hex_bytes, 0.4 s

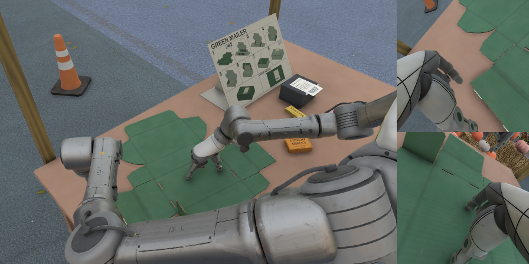R 22 923 806, -1 100 0, -96 -1 -28, 70, tips 9 -8 134, 16 109 135, 6 47 81, -11 44 72. L -275 853 666, 19 95 -25, 33 -30 -89, 50, tips 11 -6 134, 16 -96 136, 7 -47 81, -11 -43 71. Base. Camera 938, 0 67 74, 100 0 0

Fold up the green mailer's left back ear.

7FD7FB8008008008007968027EA805800800800800800800800800800AA16248F67F773D7BB842800800800800800800800800800800800800800800800
